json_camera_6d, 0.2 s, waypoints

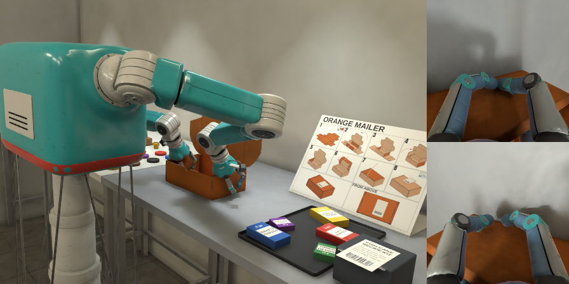R 68 154 1288, 35 81 48, -94 31 16, 26, tips 0 -17 122, 16 0 122, 0 23 123, -22 0 123. L -104 106 1460, 26 79 55, -3 -57 82, 12, tips 0 9 118, 9 0 118, 0 -16 121, -16 0 120. Base. Camera 448, 4 -98 -21
{"right": {"position": [0.068, 0.154, 1.288], "rotation": [0.024, 0.501, -0.865, -0.936, 0.314, 0.156], "gripper": 0.026, "thumb": [0.000, -0.017, 0.122], "index": [0.016, 0.000, 0.122], "middle": [0.000, 0.023, 0.123], "ring": [-0.022, 0.000, 0.123]}, "left": {"position": [-0.104, 0.106, 1.460], "rotation": [-0.964, 0.232, 0.127, -0.029, -0.568, 0.822], "gripper": 0.012, "thumb": [0.000, 0.009, 0.118], "index": [0.009, 0.000, 0.118], "middle": [0.000, -0.016, 0.121], "ring": [-0.016, 0.000, 0.120]}, "base": [0.000, 0.000, 0.000]}

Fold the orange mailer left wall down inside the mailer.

{"right": {"position": [0.067, 0.164, 1.290], "rotation": [0.015, 0.501, -0.865, -0.925, 0.336, 0.178], "gripper": 0.000, "thumb": [0.000, 0.008, 0.104], "index": [-0.018, 0.000, 0.094], "middle": [0.000, -0.016, 0.094], "ring": [0.017, 0.000, 0.092]}, "left": {"position": [-0.104, 0.118, 1.465], "rotation": [-0.964, 0.239, 0.114, -0.054, -0.600, 0.798], "gripper": 0.000, "thumb": [0.000, -0.005, 0.107], "index": [-0.016, 0.000, 0.097], "middle": [0.000, 0.015, 0.097], "ring": [0.015, 0.000, 0.096]}, "base": [0.000, 0.000, 0.000]}
